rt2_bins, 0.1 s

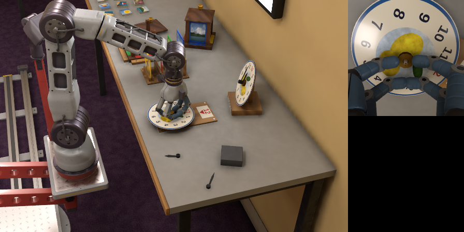R 662 -114 29, 0 0 -100, 93 38 1, 18, tips 18 -17 131, 18 17 131, -18 6 126, -18 -6 126. Camera 249 -1427 1132, 23 74 -63, 96 -29 1

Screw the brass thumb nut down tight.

0 124 128 128 128 128 85 249 127 126 129 128 130 129 128 130 128 128 126 129
